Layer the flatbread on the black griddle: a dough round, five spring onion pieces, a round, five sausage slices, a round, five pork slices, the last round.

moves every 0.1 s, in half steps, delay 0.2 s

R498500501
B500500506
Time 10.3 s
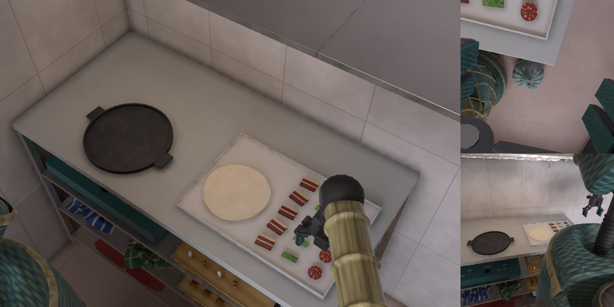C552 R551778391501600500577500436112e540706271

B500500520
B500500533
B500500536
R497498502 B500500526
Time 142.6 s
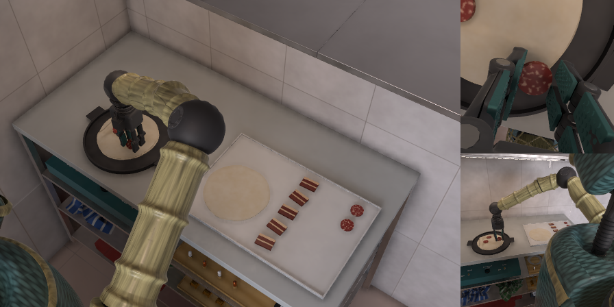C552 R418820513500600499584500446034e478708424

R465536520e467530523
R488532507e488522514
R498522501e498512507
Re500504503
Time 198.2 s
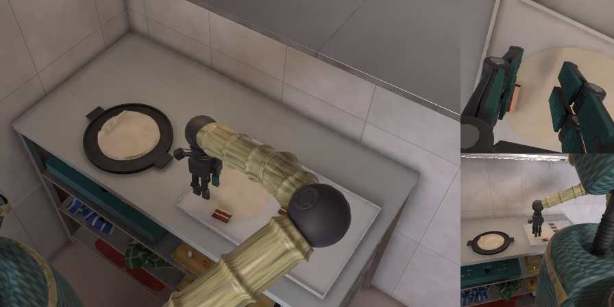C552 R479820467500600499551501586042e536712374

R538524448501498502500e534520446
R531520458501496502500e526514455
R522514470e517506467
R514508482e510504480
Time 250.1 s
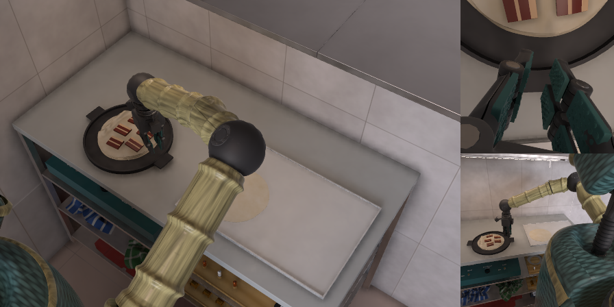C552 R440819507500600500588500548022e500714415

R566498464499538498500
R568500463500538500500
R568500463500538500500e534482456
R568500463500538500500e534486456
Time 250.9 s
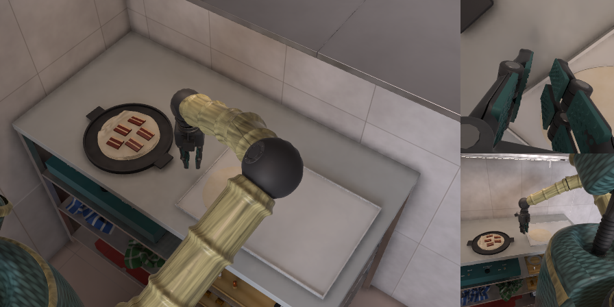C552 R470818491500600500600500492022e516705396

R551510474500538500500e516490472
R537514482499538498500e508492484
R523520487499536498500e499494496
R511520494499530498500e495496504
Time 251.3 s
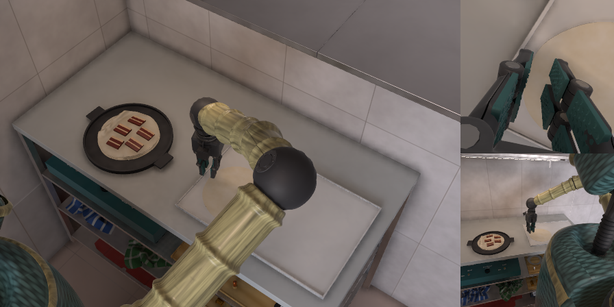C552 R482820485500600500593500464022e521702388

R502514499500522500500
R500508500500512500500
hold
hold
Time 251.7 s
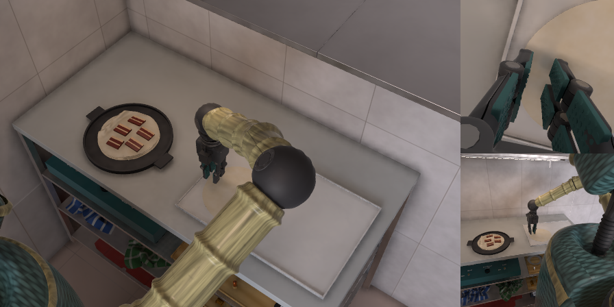C552 R484824483500600500584500446022e521702388

hold
R498516501
R496530501
R497532500
R500524500
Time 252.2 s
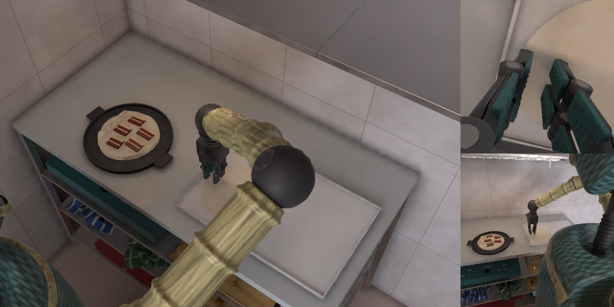C552 R484825483500600500584500446022e520702389

R500518500
R500514500
hold
R500508500500500500490
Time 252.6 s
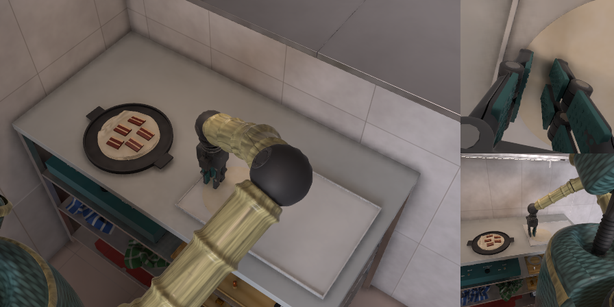C552 R484831484500600500584500446022e520704391

R500508500500500500490
R500508500500500500490
R497506500498500501494
hold
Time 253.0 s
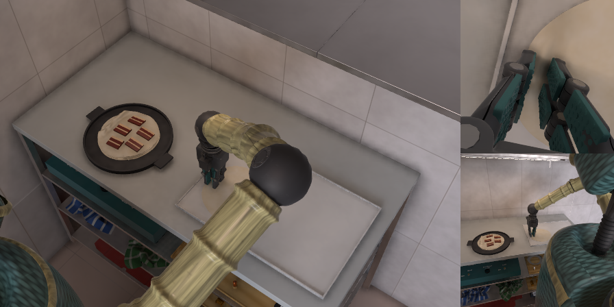C552 R484831484500600501584500445012e520704391

hold
hold
hold
R497486502e502498496
R491464505e498488491
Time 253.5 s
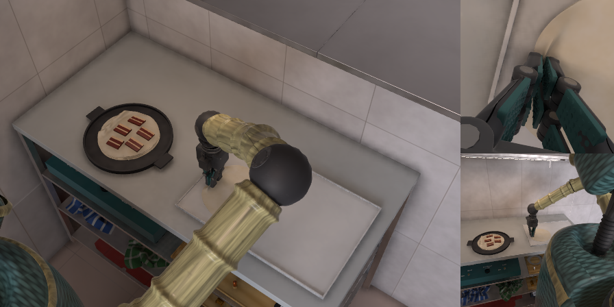C552 R484831484500600500584500445003e520705392

R483436511e491474489
R474418515e484464489
R466414521e476462495
R456420529e471468505
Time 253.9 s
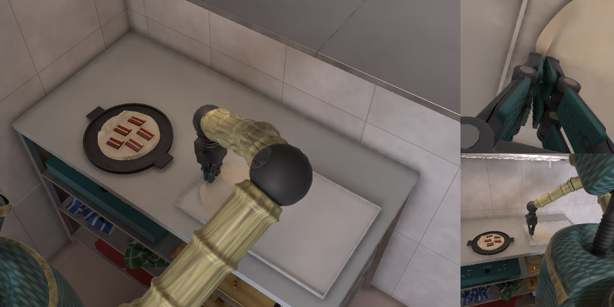C552 R482824485500600500584500445003e519702390

R450426536e465472514
R444432538e460476520
R439436539e455478524
R438436540e457482526
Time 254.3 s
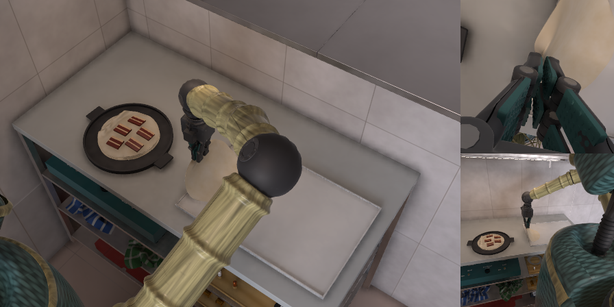C552 R473806491500600500584500445003e513694391

R438438540e455484527
R439440542e452484527
R434444543e450488531
R431454545e447494536
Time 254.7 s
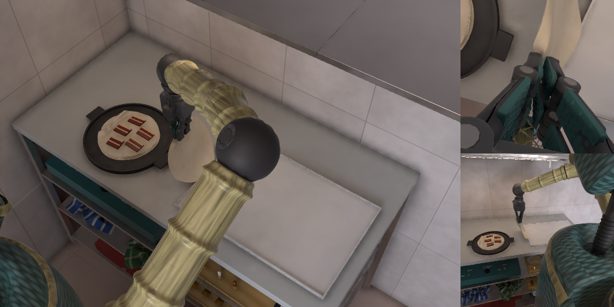C552 R460792499500600500584500445003e503690396

R427482549e444506545
R425512550e443520554
R425534547e444528555
R430546544502500499500e447534556
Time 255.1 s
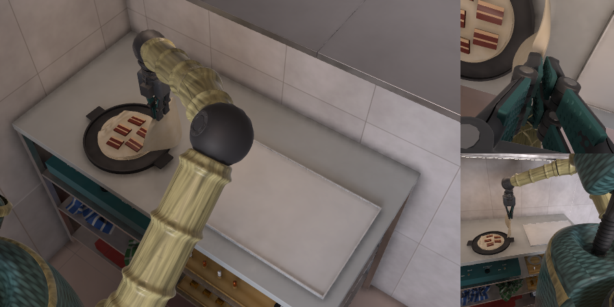C552 R445783509500600500584500445003e491689404

R434556543e450540553
R438562540e451544551
R439566539e449546549
R439564539e451548548
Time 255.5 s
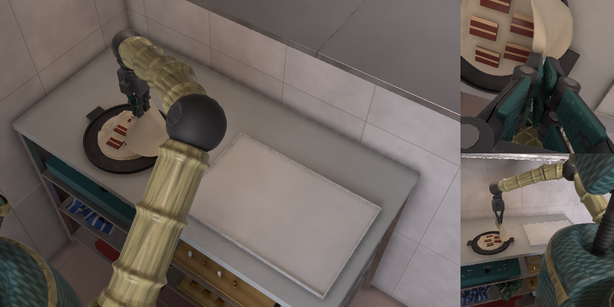C552 R429792519500600499584500445003e479696417

R439564539e450552546
R441566538
R441568538
R442564537
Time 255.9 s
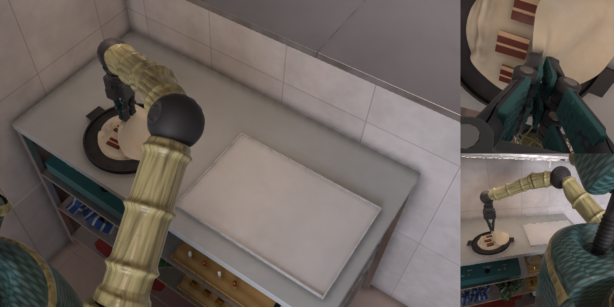C552 R416806528500600499584500445003e468708428

R447558533
R456548529e462552526
R470534520
R484522512
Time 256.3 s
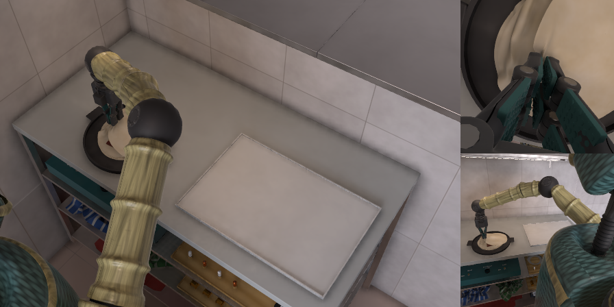C552 R403820536500600499584500445003e455720436

R495516504
R506516498
R509516495
R508512497
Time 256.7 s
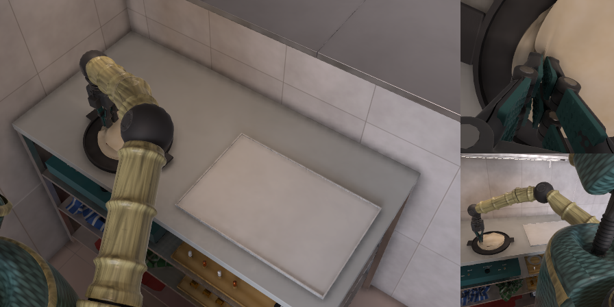C552 R399826539500600500584500445003e451726439

R503506498
R500502497
hold
hold
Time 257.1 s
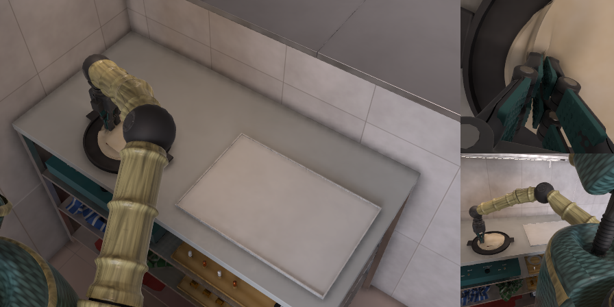C552 R400828539500600500584500445003e452727439

hold
R494500505500500500510
R488498507500500500523
R485498509
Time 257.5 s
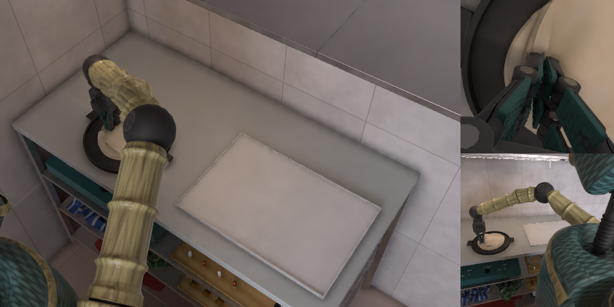C552 R400828538500600500584500445003e452726439

R489498509
R492500503
hold
hold
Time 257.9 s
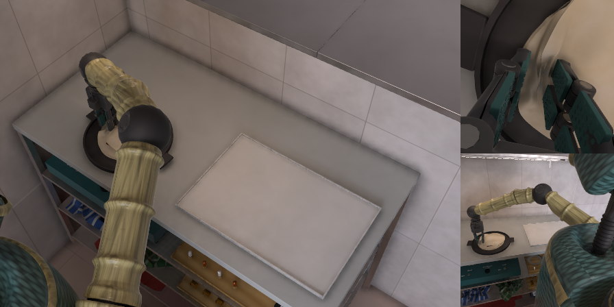C552 R397828540500600500584500445026e450728440

R500500500
R500496500
R500478500
R502456499
R513430487e521456484
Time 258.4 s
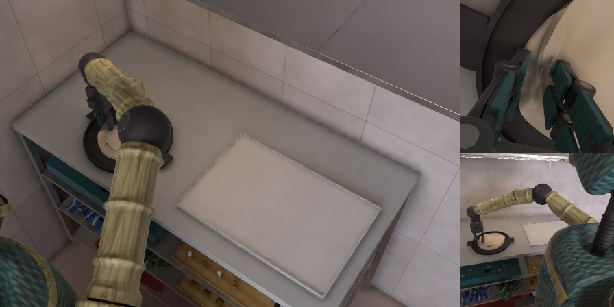C552 R397828540500600500584500445026e449728440

R528416474500500500540e539440472
R550426454500500500540e559428462
R564448436498500501540e575428453
R575466427498500501540e583434447
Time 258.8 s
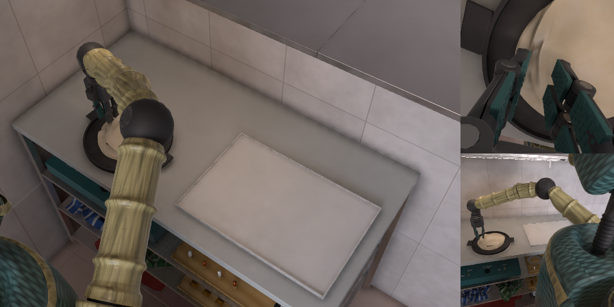C552 R400815538500600501584500445030e453718436

R580478423498500501540e584444445
R580484421497500500531e582448442
R579484422e578452440
R580486423e575458437
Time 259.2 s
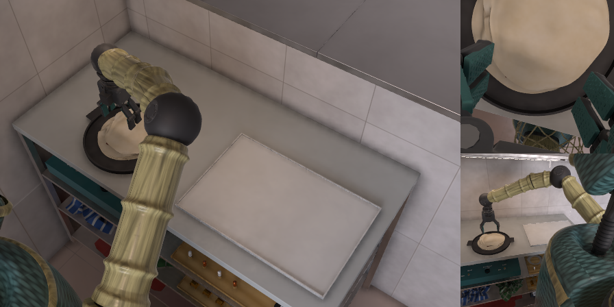C552 R415806523500600501584501445104e470703425

R582486422e573462434
R582486422e572464432
R580486423e569468429
R580486423e565470427
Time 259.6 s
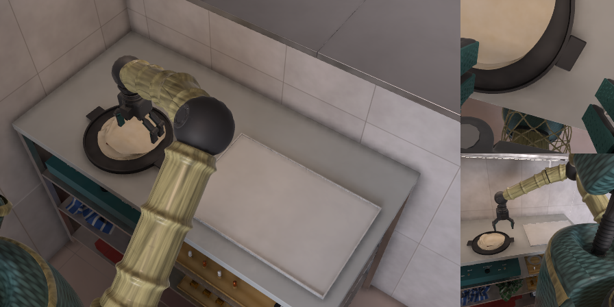C552 R432803506500600501584500445112e487694411

R577488426e561476428
R565488437498500501500e552480437
R553492447e543486447
R538494464e529490462
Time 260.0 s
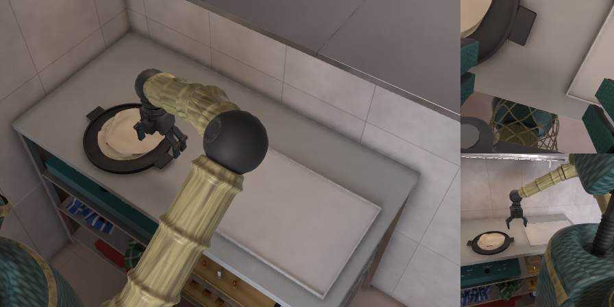C552 R450800490500600501584500445112e501687395

R525496476e517496477
R511498489e507498490
hold
hold
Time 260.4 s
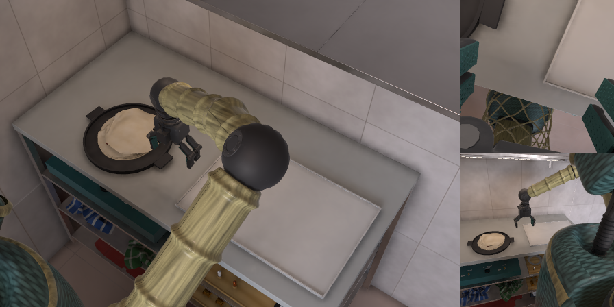C552 R458798481500600501584501446112e508685386

hold
hold
hold
hold
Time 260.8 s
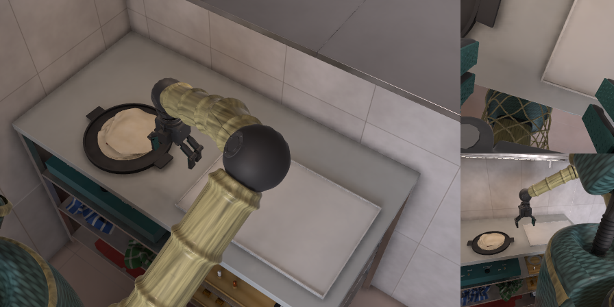C552 R459798481500600500584500446112e508684386

hold
hold
hold
hold
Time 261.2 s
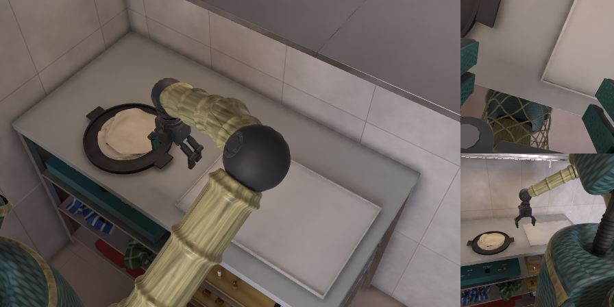C552 R459798481500600500584500446112e508684386

hold
hold
hold
hold
